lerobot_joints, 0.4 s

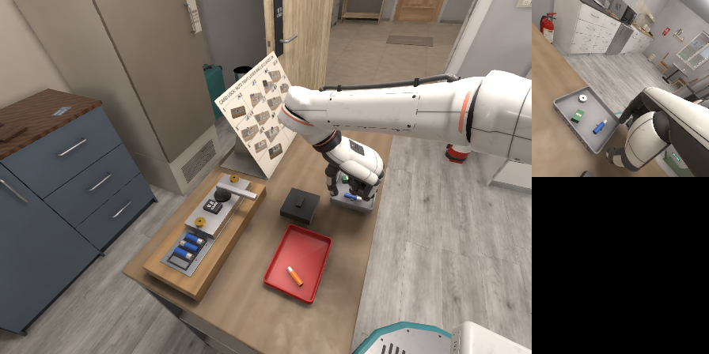R joints 16 26 84 -67 125 99, 509 -237 73, -1 0 -100, -92 -39 1, 38, tips 22 26 177, 21 108 178, 9 62 105, -14 57 94, -30 56 84. Torso joints 385. Base. Camera 444 241 581, 41 -58 -70, -85 -53 -7
{"j1.pos": 16.2, "j2.pos": 25.8, "j3.pos": 84.1, "j4.pos": -66.8, "j5.pos": 124.7, "j6.pos": 99.1, "grip.pos": 28, "thumb_x.pos": 21.8, "thumb_y.pos": 25.9, "thumb_z.pos": 176.7, "index_x.pos": 20.8, "index_y.pos": 107.5, "index_z.pos": 178.1, "middle_x.pos": 9.3, "middle_y.pos": 62.1, "middle_z.pos": 105.0, "ring_x.pos": -13.7, "ring_y.pos": 56.8, "ring_z.pos": 94.0, "little_x.pos": -30.0, "little_y.pos": 55.5, "little_z.pos": 84.5, "t1.pos": 384.5, "forward.pos": 0.0, "left.pos": 0.0, "turn_left.pos": 0.0}

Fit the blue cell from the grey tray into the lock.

{"j1.pos": 21.4, "j2.pos": 31.8, "j3.pos": 77.0, "j4.pos": -66.0, "j5.pos": 132.4, "j6.pos": 103.7, "grip.pos": 27, "thumb_x.pos": 21.8, "thumb_y.pos": 26.3, "thumb_z.pos": 176.8, "index_x.pos": 20.8, "index_y.pos": 107.7, "index_z.pos": 178.0, "middle_x.pos": 9.2, "middle_y.pos": 62.2, "middle_z.pos": 105.2, "ring_x.pos": -13.8, "ring_y.pos": 56.7, "ring_z.pos": 94.0, "little_x.pos": -30.4, "little_y.pos": 55.7, "little_z.pos": 83.9, "t1.pos": 384.5, "forward.pos": -0.2, "left.pos": 0.2, "turn_left.pos": 0.0}
